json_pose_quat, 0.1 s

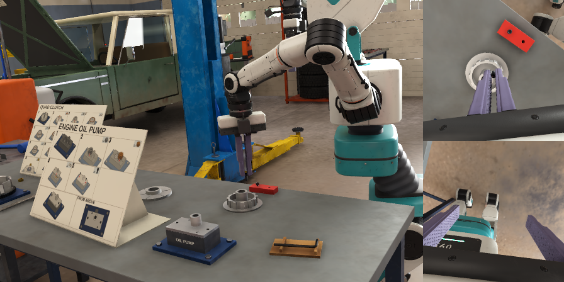R 279 -121 342, 0 0 -100, 0 -100 0, 128. L 365 335 93, 0 -2 -100, -90 -44 0, 9. Base. Camera 21 1529 493, 34 -91 -24, -94 -32 -10
{"right": {"position": [0.279, -0.121, 0.342], "rotation": [0.001, -1.000, 0.000, 0.000], "gripper": 0.128}, "left": {"position": [0.365, 0.335, 0.093], "rotation": [0.006, 0.847, -0.531, 0.005], "gripper": 0.009}, "base": [0.000, 0.000, 0.000]}

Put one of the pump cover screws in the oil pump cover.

{"right": {"position": [0.279, -0.121, 0.341]}, "left": {"position": [0.396, 0.391, 0.098], "rotation": [-0.001, 0.894, -0.447, 0.004], "gripper": 0.000}}
